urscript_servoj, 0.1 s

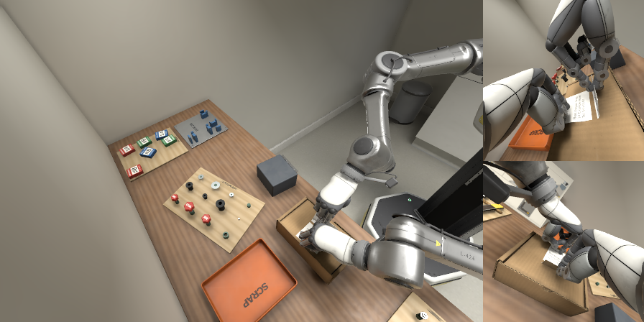R joints 90 23 -91 75 50 -41 69, 796 122 109, 17 12 -98, 87 44 21, 0, tips 17 42 134, 18 55 136, 7 48 67, -11 46 60. L joints 56 33 -29 70 69 -50 -19, 861 163 87, 28 -27 -92, -67 63 -39, 0, tips 23 -48 86, 19 -51 134, 7 -47 81, -11 -44 72. Torso joints 707. Base. Camera 1051 384 748, -6 -65 -75, -98 18 -8
servoj([1.5679, 0.4056, -1.5959, 1.3050, 0.8692, -0.7151, 1.2024]) # right
rq_move(255) # right
set_thumb([0.017, 0.042, 0.134]) # right
set_index([0.018, 0.055, 0.136]) # right
set_middle([0.007, 0.048, 0.067]) # right
set_ring([-0.011, 0.046, 0.060]) # right
servoj([0.9689, 0.5720, -0.5028, 1.2230, 1.2130, -0.8669, -0.3280]) # left
rq_move(255) # left
set_thumb([0.023, -0.048, 0.086]) # left
set_index([0.019, -0.051, 0.134]) # left
set_middle([0.007, -0.047, 0.081]) # left
set_ring([-0.011, -0.044, 0.072]) # left
set_torso([0.707])
set_base([0.000, 0.000, 0.0000])

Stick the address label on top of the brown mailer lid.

servoj([1.5690, 0.3940, -1.5955, 1.2809, 0.8814, -0.7064, 1.1878]) # right
rq_move(254) # right
set_thumb([0.017, 0.041, 0.134]) # right
set_index([0.018, 0.056, 0.135]) # right
set_middle([0.007, 0.048, 0.068]) # right
servoj([0.9691, 0.5594, -0.5133, 1.1878, 1.2142, -0.8614, -0.3493]) # left
set_thumb([0.023, -0.048, 0.087]) # left
set_index([0.018, -0.053, 0.135]) # left
set_middle([0.006, -0.047, 0.080]) # left
set_base([0.000, 0.000, 0.0003])
